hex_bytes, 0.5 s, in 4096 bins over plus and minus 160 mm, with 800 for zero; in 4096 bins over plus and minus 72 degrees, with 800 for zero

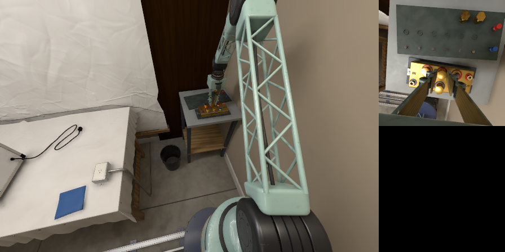R 201 768 907, 0 100 0, 97 0 22, 32. Camera 859, 0 77 64, 100 0 0

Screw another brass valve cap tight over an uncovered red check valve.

8007FF8007FE7FF3B0C82
